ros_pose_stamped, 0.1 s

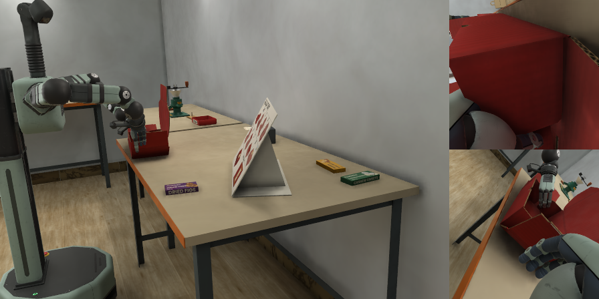R 415 -297 95, 1 11 -99, 21 97 11, 60, tips 13 3 104, 18 75 105, 3 76 105, -11 76 102. L 506 118 31, 72 -9 -69, 7 100 -6, 0, tips 13 -34 104, 18 -44 106, 4 -44 104, -10 -44 102. Base. Camera 279 -1932 470, 29 93 -25, 95 -31 -5
right_pose: {position: {x: 0.4155, y: -0.2973, z: 0.0953}, orientation: {x: 0.105, y: 0.993, z: 0.053, w: 0.001}}
right_gripper: {position: 0.0602}
right_thumb: {thumb_x: 0.0125, thumb_y: 0.0027, thumb_z: 0.1043}
right_index: {index_x: 0.0181, index_y: 0.0752, index_z: 0.1053}
right_middle: {middle_x: 0.0034, middle_y: 0.0758, middle_z: 0.1052}
right_ring: {ring_x: -0.0111, ring_y: 0.0762, ring_z: 0.1016}
left_pose: {position: {x: 0.5065, y: 0.1184, z: 0.0306}, orientation: {x: 0.019, y: 0.918, z: -0.039, w: 0.393}}
left_gripper: {position: 0.0000}
left_thumb: {thumb_x: 0.0126, thumb_y: -0.0339, thumb_z: 0.1041}
left_index: {index_x: 0.0179, index_y: -0.0438, index_z: 0.1056}
left_middle: {middle_x: 0.0042, middle_y: -0.0442, middle_z: 0.1042}
left_ring: {ring_x: -0.0098, ring_y: -0.0439, ring_z: 0.1019}
base: {forward: 0.0000, left: 0.0000, turn_left: 0.000}

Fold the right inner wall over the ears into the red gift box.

right_pose: {position: {x: 0.4633, y: -0.2885, z: 0.0874}, orientation: {x: 0.118, y: 0.991, z: 0.065, w: 0.004}}
right_gripper: {position: 0.0600}
right_thumb: {thumb_x: 0.0128, thumb_y: 0.0030, thumb_z: 0.1047}
right_middle: {middle_x: 0.0033, middle_y: 0.0760, middle_z: 0.1051}
left_pose: {position: {x: 0.5048, y: 0.1206, z: 0.0212}, orientation: {x: 0.022, y: 0.914, z: -0.039, w: 0.404}}
left_thumb: {thumb_x: 0.0157, thumb_y: -0.0589, thumb_z: 0.0921}
left_index: {index_x: 0.0161, index_y: -0.0277, index_z: 0.0978}
left_middle: {middle_x: 0.0038, middle_y: -0.0395, middle_z: 0.1018}
left_ring: {ring_x: -0.0103, ring_y: -0.0421, ring_z: 0.1011}
